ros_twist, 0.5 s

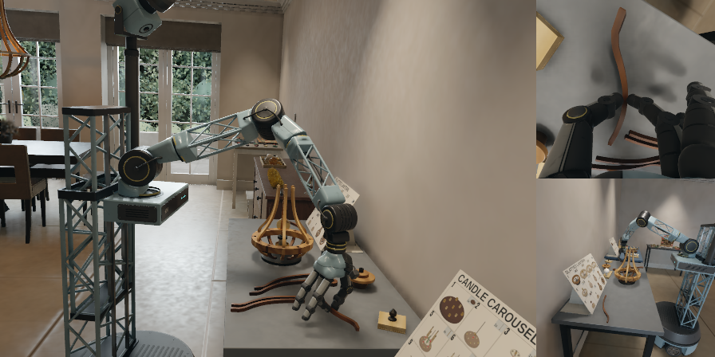R 766 -267 53, 0 1 -100, -85 -52 0, 4, tips 0 -16 175, 30 107 171, 0 12 178, -30 105 172. Base. Camera 655 -1475 674, -8 98 -20, 99 10 5

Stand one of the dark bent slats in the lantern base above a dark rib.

twist: {linear: {x: -0.178, y: -0.024, z: 0.029}, angular: {x: 0.00, y: 0.00, z: 1.24}}
gripper: {position: 0.000}
thumb: {thumb_x: 0.000, thumb_y: 0.000, thumb_z: 0.000}
index: {index_x: 0.000, index_y: -0.001, index_z: 0.000}
middle: {middle_x: 0.000, middle_y: 0.000, middle_z: 0.000}
ring: {ring_x: 0.000, ring_y: -0.009, ring_z: 0.004}
cmd_vel: {linear: {x: 0.000, y: 0.000}, angular: {z: 0.000}}
